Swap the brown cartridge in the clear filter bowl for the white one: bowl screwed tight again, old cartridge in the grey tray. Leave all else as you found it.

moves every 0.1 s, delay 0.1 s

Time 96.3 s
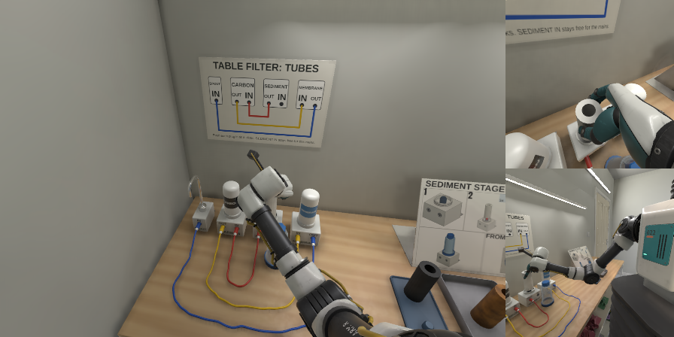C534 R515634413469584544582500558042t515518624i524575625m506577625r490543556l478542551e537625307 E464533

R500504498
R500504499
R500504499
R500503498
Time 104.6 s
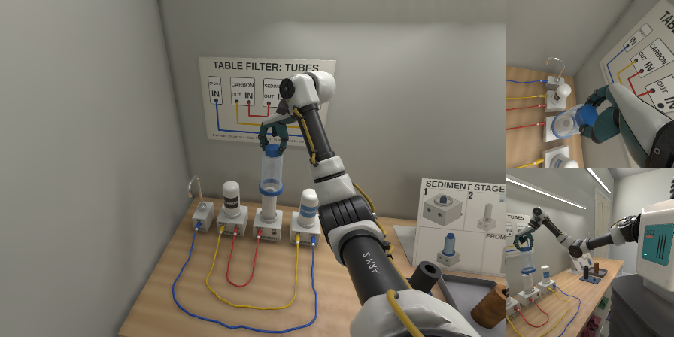C534 R516588409500600499425500566036t515522624i523573625m506573625r490543556l478542551e545588333 E464533

R498507506501495499500t504535488m500483494
R499506501
R500503498
hold
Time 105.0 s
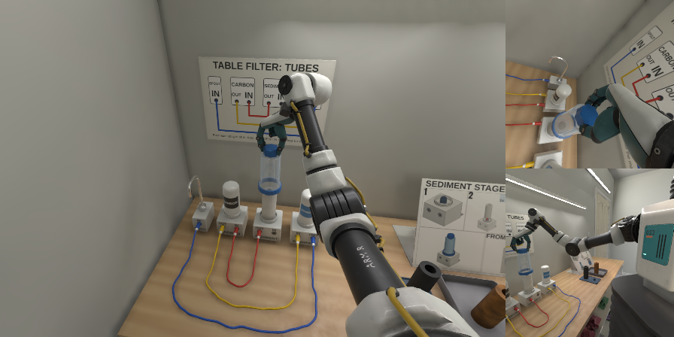C534 R515591413500600500419501559036t515522624i524573625m506573625r490543556l478542551e541585334 E464533

hold
hold
Rt504534488
hold
R499497498
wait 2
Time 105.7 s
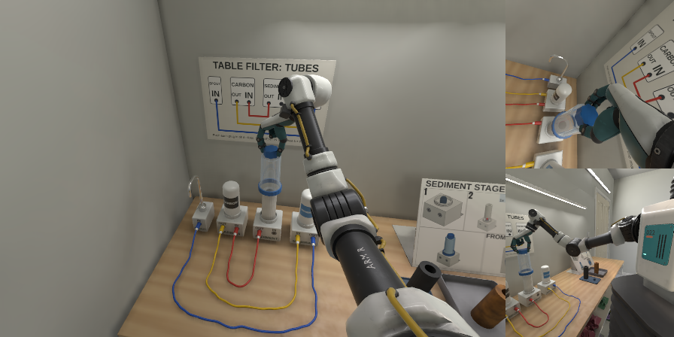C534 R515592413501600500420500559036t515522624i524573625m506573625r490543556l478542551e542586334 E464533

hold
R500502497500498500500
R500507497500496501500
R500514498500493500500
R500519498500491500500
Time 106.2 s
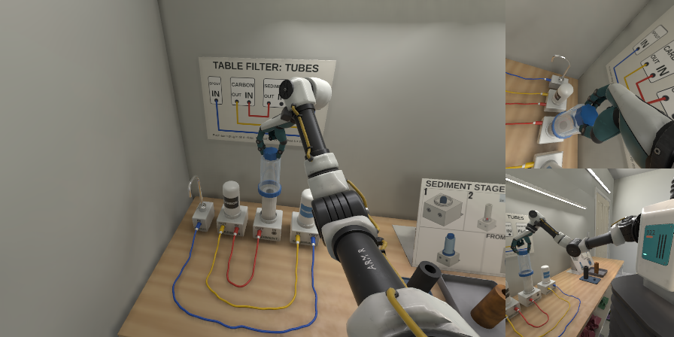C534 R515595413500600500417500555036t515522624i524573625m506573625r490543556l478542551e543587334 E464533

R499525498500488500500
R500530498500485500500
R500534498500483500500
R499536497500483500500
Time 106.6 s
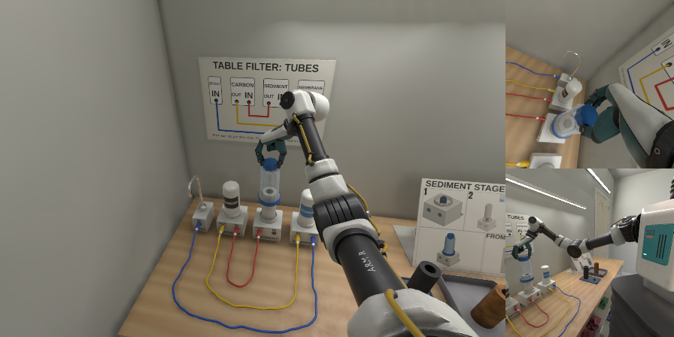C534 R515605413500600500409500541036t515522624i524573625m506573625r490543556l478542551e543588333 E464533

R499533498501484501500
R500528498501486501500
R501521498501489500500
R500515497500492500500
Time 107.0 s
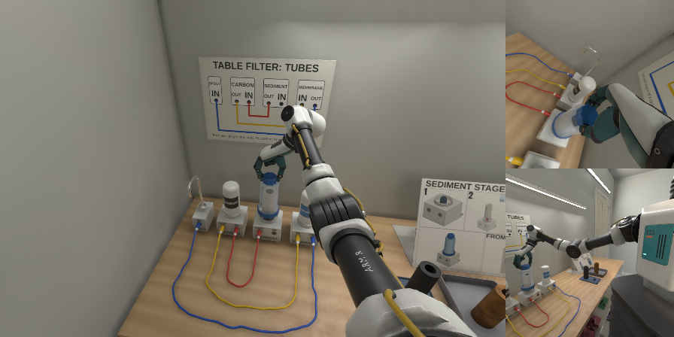C534 R515619413499600500402499521036t515522624i524573625m506573625r490543556l478542551e541588333 E464533

R499509497500495500500
R499505497500497500500
hold
hold
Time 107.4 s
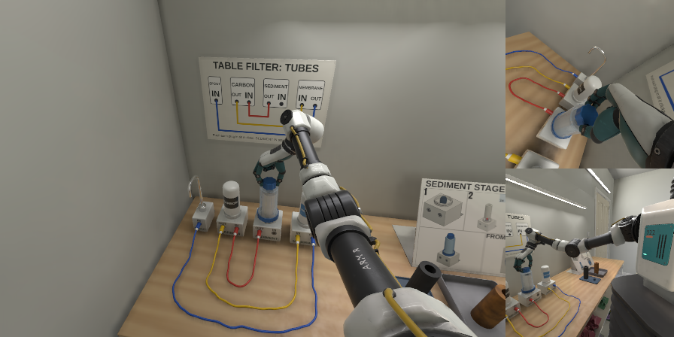C534 R515623413499600500401499514036t515522624i524573625m506573625r490543556l478542551e539587334 E464533

hold
R501501498500508499500
R501501498500517499500
R501500498500528500500
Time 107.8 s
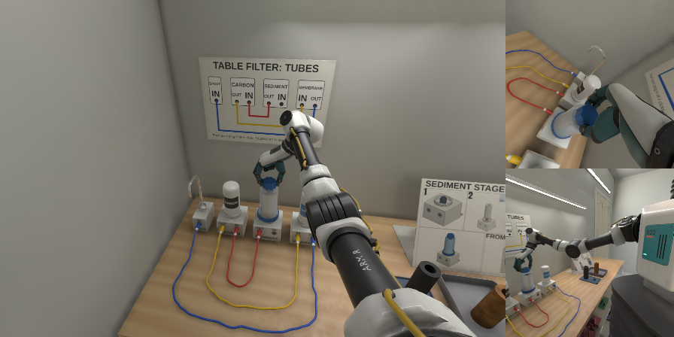C534 R515623413501600500403501524036t514521624i524572625m506572625r490543556l478542551e542591333 E464533

R499499497500536501500
R499499497500544500500
R499499497500549500500t505534489i498483496m500485495
R498499498500552500500
